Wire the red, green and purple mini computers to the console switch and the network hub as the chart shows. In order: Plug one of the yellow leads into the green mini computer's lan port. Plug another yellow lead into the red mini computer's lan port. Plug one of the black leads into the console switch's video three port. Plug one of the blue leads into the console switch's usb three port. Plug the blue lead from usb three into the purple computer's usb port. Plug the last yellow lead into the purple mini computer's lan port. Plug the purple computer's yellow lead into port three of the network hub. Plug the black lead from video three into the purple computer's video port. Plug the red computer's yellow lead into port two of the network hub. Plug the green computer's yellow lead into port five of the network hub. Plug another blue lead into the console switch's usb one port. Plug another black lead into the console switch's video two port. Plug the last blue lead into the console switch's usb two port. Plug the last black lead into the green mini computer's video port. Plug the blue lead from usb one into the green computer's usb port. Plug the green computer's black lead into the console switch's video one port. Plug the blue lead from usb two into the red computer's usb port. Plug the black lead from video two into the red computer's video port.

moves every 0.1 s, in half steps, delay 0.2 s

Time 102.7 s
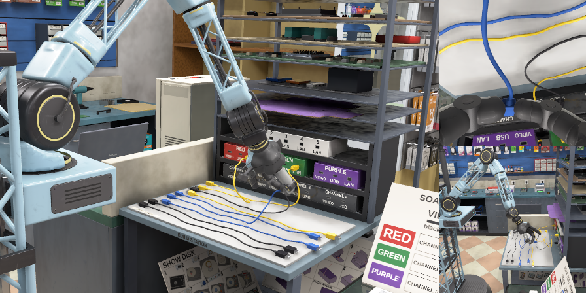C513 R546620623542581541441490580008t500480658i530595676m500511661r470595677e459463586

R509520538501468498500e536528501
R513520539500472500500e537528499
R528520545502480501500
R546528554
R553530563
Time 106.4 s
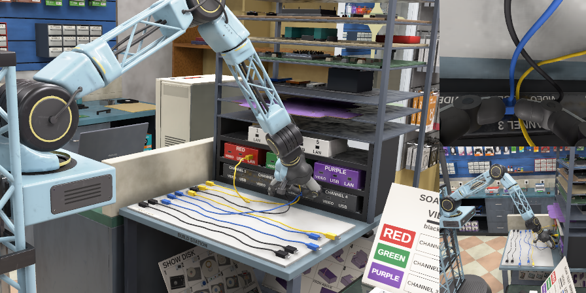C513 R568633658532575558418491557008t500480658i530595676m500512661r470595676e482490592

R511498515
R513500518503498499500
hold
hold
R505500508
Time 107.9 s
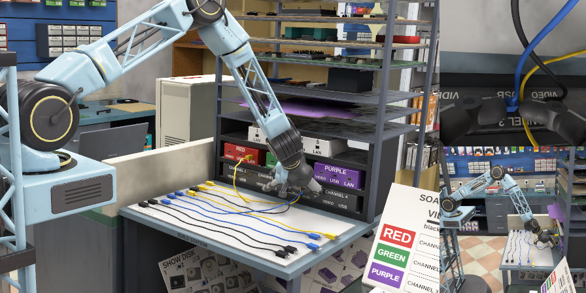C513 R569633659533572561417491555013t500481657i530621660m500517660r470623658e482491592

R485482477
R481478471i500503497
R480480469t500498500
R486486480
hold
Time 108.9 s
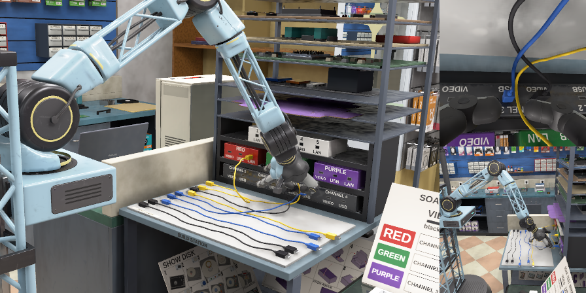C513 R564628651533572561417491555022t500476658i530623659m500522660r470625657e479483589

R472484468
R467482462
R464480459
R455474461498492499500
R446470469497484501500
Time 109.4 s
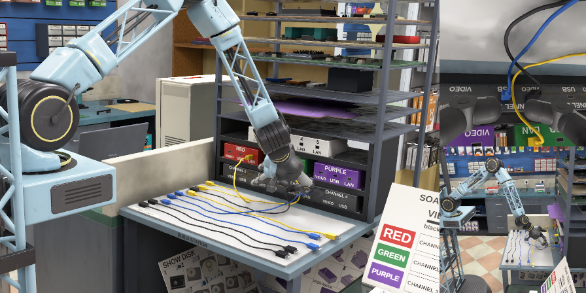C513 R556624643533572561417491555022t500476658i530623659m500522660r470625657e474475586

R437472480496476500500
R431478491495468502500
R428486503495464502500
R429490507493462502500
R430494514493462502500
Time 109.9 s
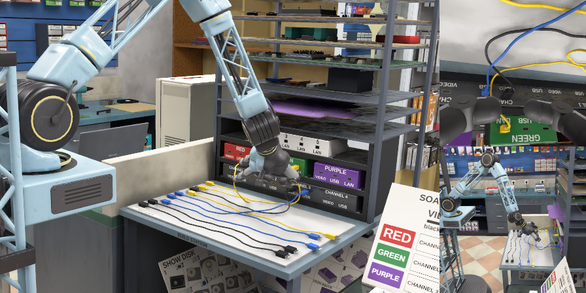C513 R540617637521574564408492539022t500476658i530623659m500522660r470625657e469466580

R429496518495462502500
R430500520495462502500
R429500522493462502500
R428502526493462502500
R429504529493462502500
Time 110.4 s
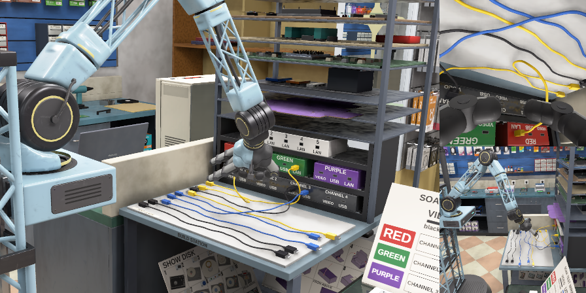C513 R522616641500577564400494507022t500476658i530623659m500522660r470625657e466463580

R432508527495464502500
R431508529495464502500
R431510529494464500500
R430512531494462500500
R430516533495462502500
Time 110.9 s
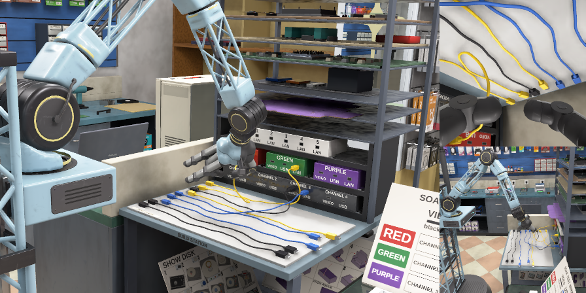C513 R505618647481580557403493478022t500476658i530623659m500522660r470625657e462464584

R431518534495464502500
R431520534494464500500
R431522536494464500500
R433526536494466500500
R436530533495466502500
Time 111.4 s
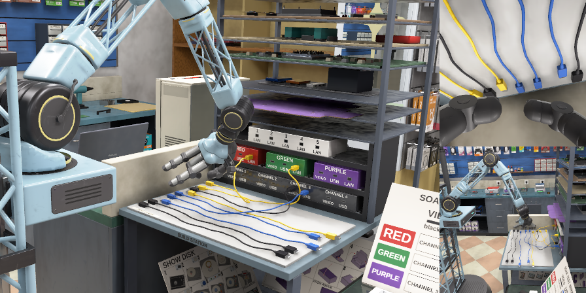C513 R485622656463583542417491445022t500476658i530623659m500522660r470625657e456469595

R441534531496470500500
R449536528496476500500
R459536523497484501500
R470534516500490500500
R484522509500496500500
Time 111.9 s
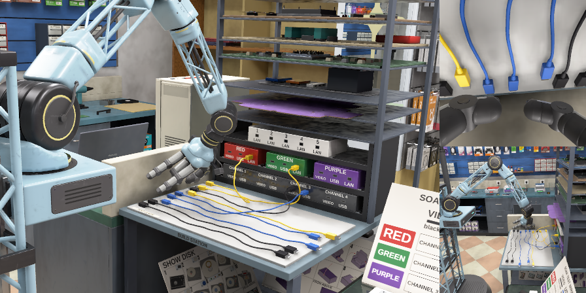C513 R469631664453584527434488426022t500476658i530623659m500522660r470625657e451478605

hold
hold
hold
R508510495498498495500
R515520489495496490500
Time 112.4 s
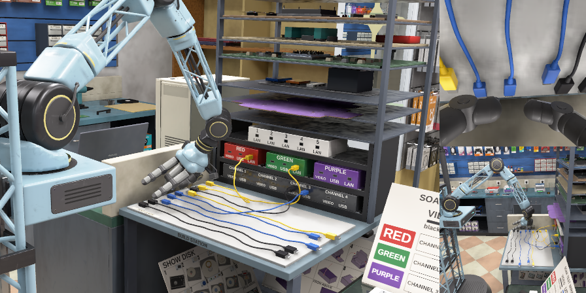C513 R466635666452584526436487424022t500476658i530623659m500522660r470625657e451480607

R516524487492494486500
R513524488492494486500
R507522494
R498520499499498497500
R489514506
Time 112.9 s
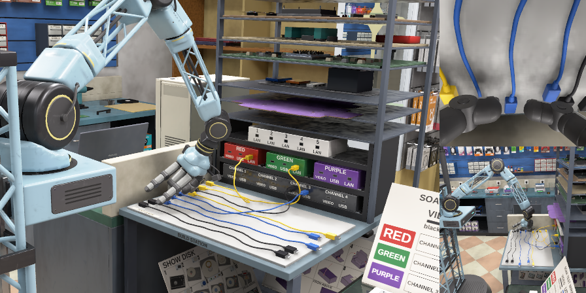C513 R469640663459589520439489422022t500476658i530623659m500522660r470625657e448482610

R483510511
R481504512
R483502511
R488502510
R491504507
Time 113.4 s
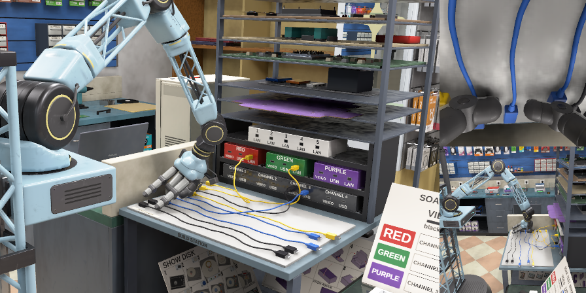C513 R466643665459589520439490421022t500476658i530623659m500522660r470625657e447484611

hold
hold
R498500499t500502501i500502498m500498500
Rt500505500m500495500
hold
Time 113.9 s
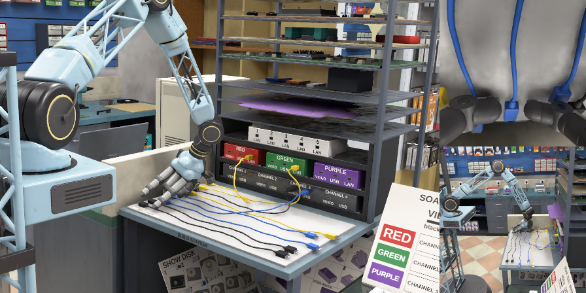C513 R465643666460589520439490422022t500476657i530623659m500522660r470625657e446484612

Rt500505500m500495500
Rm500495500
Rt500503500m500495500
Rt500503500m500495500
Rt500500499m500498499
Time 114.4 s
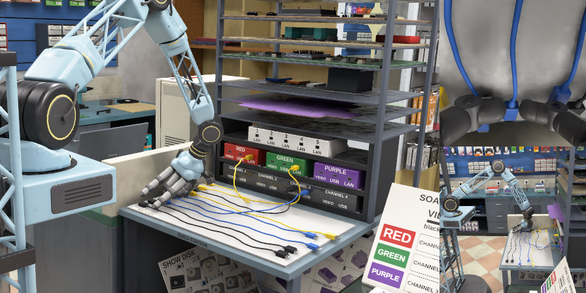C513 R464643666460589520439490421011t500481658i530622660m500515660r470625657e446484612

Rt500502499i500500499m500496498r500497503
Ri500498502r500495505
Ri500497502r500494505
Ri500498501r500495504
Ri500498501r500497502
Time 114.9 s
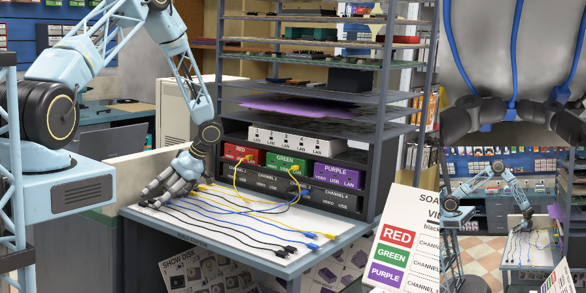C513 R464643666459589520439490421009t500482658i530619662m500514660r470622660e446484612

Ri500499501
hold
Rt500503499m500495498
R499500502t500506497i500499501m500491495r500504497
R499496502t500507496i500497503m500489494r500503498
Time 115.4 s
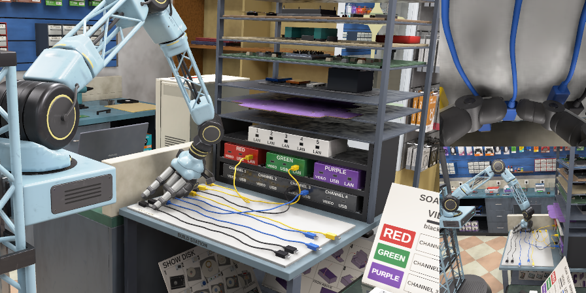C513 R464643666459589519439489422009t500482658i530618663m500514660r470612667e446484612

R499490502i500495503m500488494r500501499
R500484500i500494505m500489494r500499501
R500478500t500505497i500494504m500493496r500496502
R500474500i500497502r500494504
R500480500
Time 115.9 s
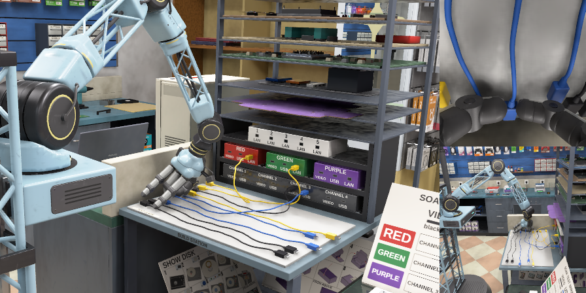C513 R464641666459589520439489422009t500482658i530611668m500514660r470612667e445482611

Ri500496503r500493504
hold
Ri500498501
R501498498i500501499r500496502
R503486499r500496502
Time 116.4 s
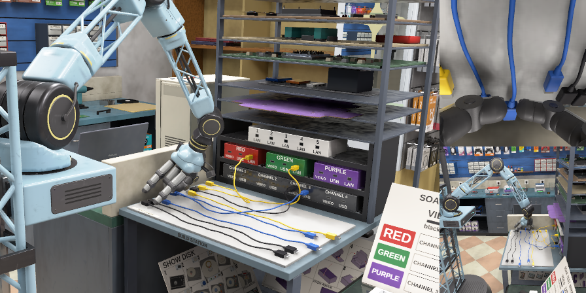C513 R464638667459589520439490422009t500482658i530606671m500514660r470603673e444480610

R503470499i500498501r500496502
R508450497
R516436491500502500500i500496502r500497501
R532424482501512498500i500496502
R548420475503522497500
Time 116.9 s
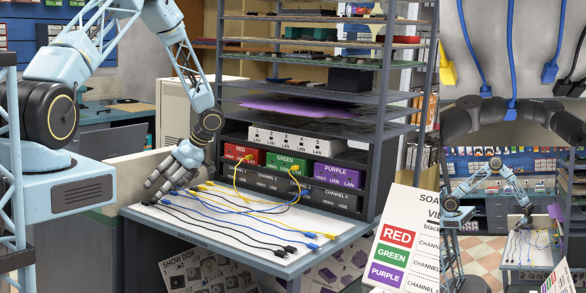C513 R465630666460589520439490422009t500482658i530605672m500514660r470598675e442474606

R562424466505530498500i500496502r500498501
R577434461507534498500
R584446459506534500500t500506497i500497501m500491495
R589456457508534501500i500497501m500490495
R592464456507534503500t500507496i500497501m500488494
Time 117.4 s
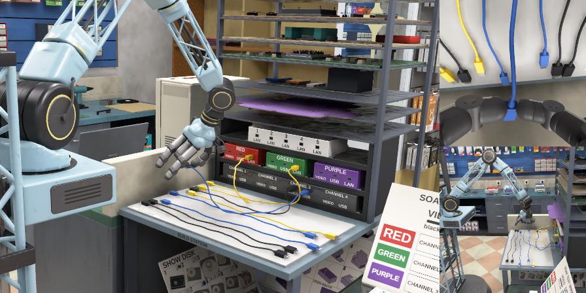C513 R481612658468589532422494438009t500482658i530600674m500514660r470595676e443461593

R596468455507534503500t500508495i500496501m500487493
R597472458507534503500t500509495m500486492
R597476460507534505500t500510494m500485491
R599482459507532505500
R603486460504532506500
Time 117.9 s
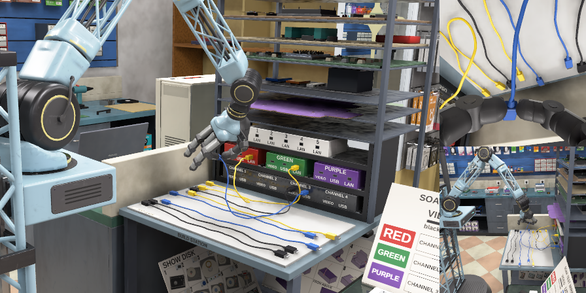C513 R506603648478586546407495464009t500482658i530594676m500514660r470595676e452457583

R602488462504532506500
R601490466504534506500
R602496468502536505500
R603500471500536504500
R601502476499536504500
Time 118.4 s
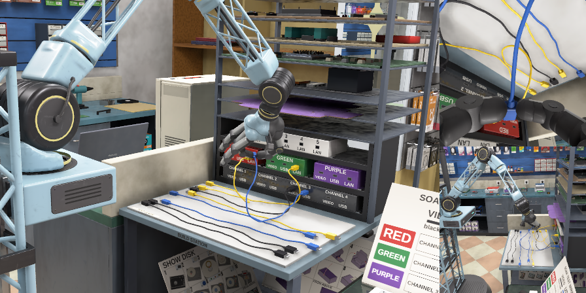C513 R532599638488583555401490493009t500482658i530594676m500514660r470595676e463461580

R596506479499536504500
R591510486497536501500
R587516490496538499500
R582520497494538498500
R576524503494536498500
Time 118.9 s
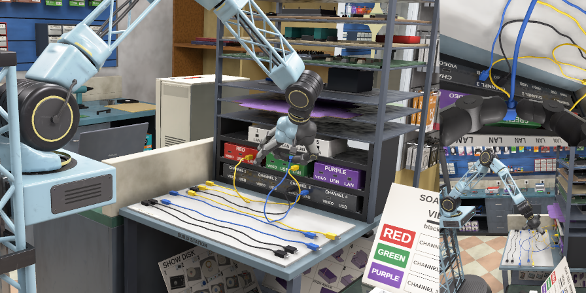C513 R556601633501583555403486522009t500482658i530594676m500514660r470595677e470467581

R567528509493534495500
R559532514494532493500
R549534519494526493500
R542536520496518494500
R531534520497510497500
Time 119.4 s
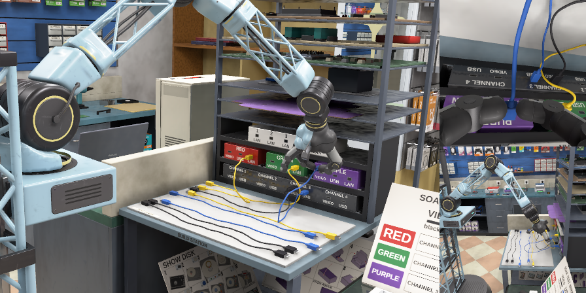C513 R577608634520586547416490554009t500482658i530594676m500513660r470595677e474478590

R521532519499504497500
R510518512t500508495m500487493
Rt500506497i500500501m500491496r500499500
Rt500505497m500493496
R498500499
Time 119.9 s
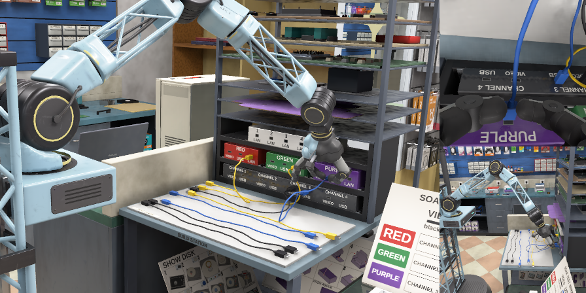C513 R584615638524586544420492559009t500482658i530594676m500513660r470595677e476485593

hold
Rr500501500
hold
R502500505502502501500
R505502508504502500500
R506504511506502500500
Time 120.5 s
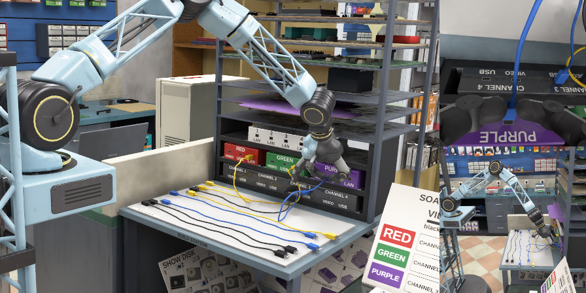C513 R583615638524586544420492559009t500482658i530594677m500514660r470595676e476485593

R507504509504502500500
R505502508504502501500
R504502506
R505500504
R505500504
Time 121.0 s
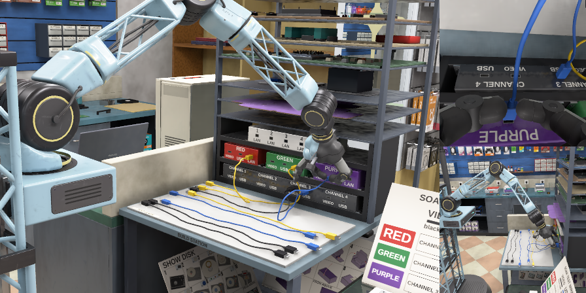C513 R585616640525585547421489560009t500482658i530594677m500514660r470595677e478487593

R504498506
R504498506
Rt500506497i500500499m500491496
Rm500490495
Rt500507496m500488494
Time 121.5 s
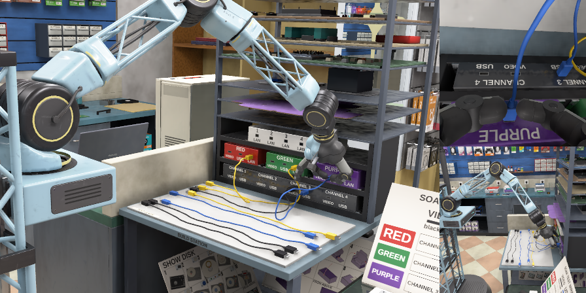C513 R586616641525585547421489560009t500482658i530594677m500514660r470595677e478487593

Rt500508496m500487493
Rt500511494i500502499m500483490r500501499
R504500506501500498500t500516490i500503499m500475484r500502499
R506498507503498497500t500517489i500502500m500474482r500501499
R508496507503496497500m500473482
R512496509506496496500i500498501r500499500
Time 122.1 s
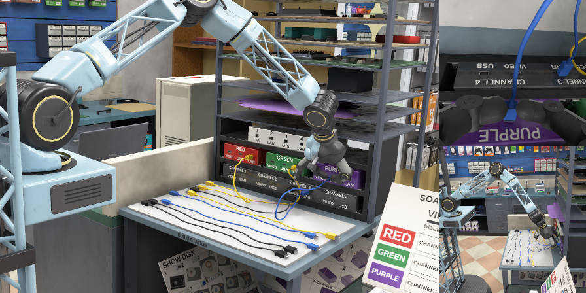C513 R586616641525584548421490560009t500482658i530596675m500514660r470596676e479487593

R511496511506496496500
R510498512506496496500
R511500515506496496500
R510502514
R510500512
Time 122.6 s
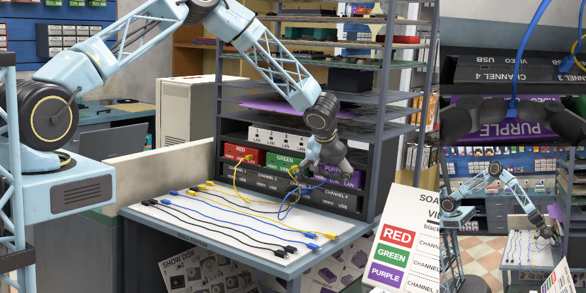C513 R587615642526581552418490557009t500482658i530594676m500514660r470595676e481487590

R511500515
hold
hold
hold
R506500507
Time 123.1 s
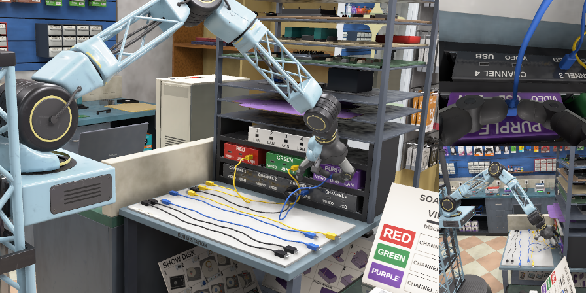C513 R588615643526580553418490556009t500483658i530594676m500514660r470595676e481487590

R502500501t500513493m500478488
R500500500t500505498m500492497
Rt500499500m500499500
Rm500501500
hold
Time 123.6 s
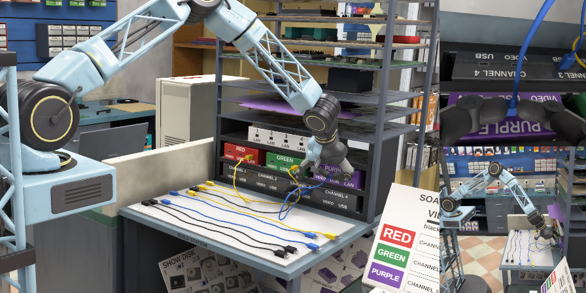C513 R587615642527580553418489556009t500482658i530594676m500514661r470595676e481486590

Rt500498500m500502500
Rt500497500m500502500
Rm500502500
Rm500502500
R498496495m500503500
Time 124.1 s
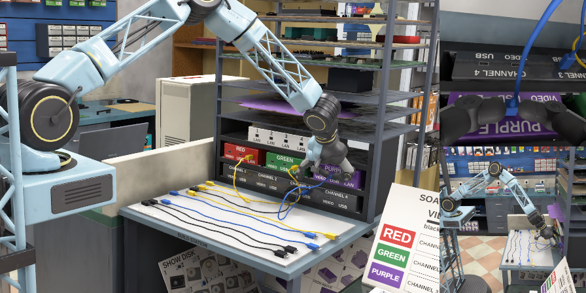C513 R588615643526580553418490556013t500480658i530594676m500516660r470595676e481486590

R494490489m500502500
R489484483t500497500i500513494m500504500r500512494
R485480477i500520489r500517491
R483476472i500520488r500521488
R483474472i500515490r500519487
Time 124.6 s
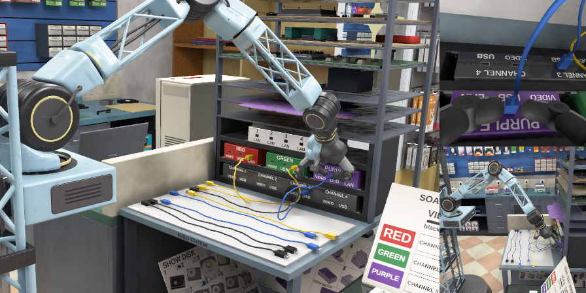C513 R586613640526580553418490556019t500478658i530600674m500520660r470600674e480483588

R488484481i500512490r500513490
Ri500509493r500508493
Rr500504496
Ri500505496r500503498
R496496499
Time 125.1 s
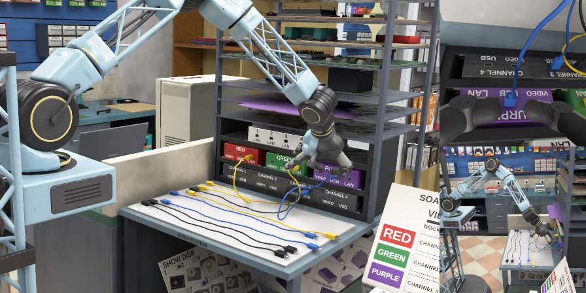C513 R583609635526580553418490556022t500476658i530620661m500522661r470622659e478479586

R485482488500498500500
R474468479498492499500
R458462480496482499500
R444468489494472498500
R432478500494468498500
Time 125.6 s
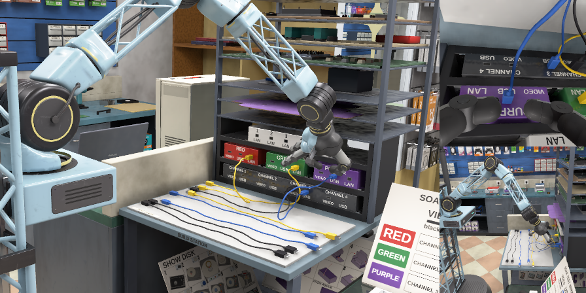C513 R579605633525581554416491553022t500476658i530625657m500522661r470625657e474473584

R423486505495464496500
R414498506496462494500
R407506507496462494500
R403510508496464494500
R400514509496464494500
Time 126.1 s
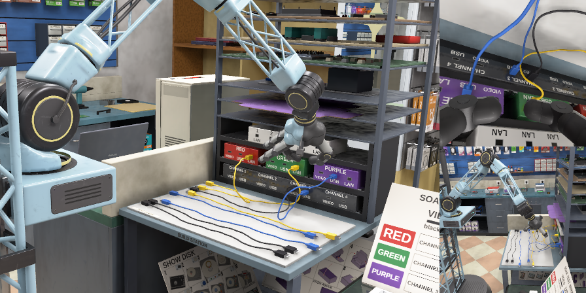C513 R562600633514582556404496529022t500476658i530625657m500522661r470624657e469466581

R398520510496464494500
R395524511496464494500
R395526511496462494500
R396528514496462494500
R397532518496464494500
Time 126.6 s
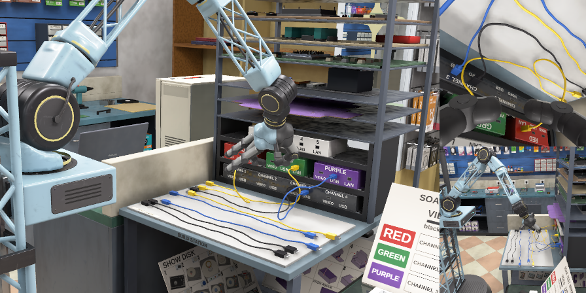C513 R533606635500584555400504494022t500476658i530625657m500522661r470624657e460459580

R399534524496464494500
R402536527493464495500
R407538531493464497500
R414540540493464497500
R422542547490464498500
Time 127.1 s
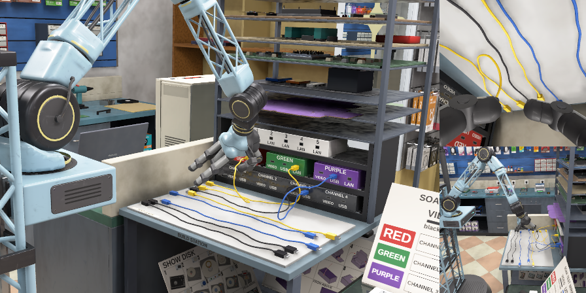C513 R507614641488586549408509461022t500476658i530625657m500522661r470624657e454459585

R434542560489464502500
R448544570487466506500
R466544579486468508500
R479542582486470510500
R493540579487474512500
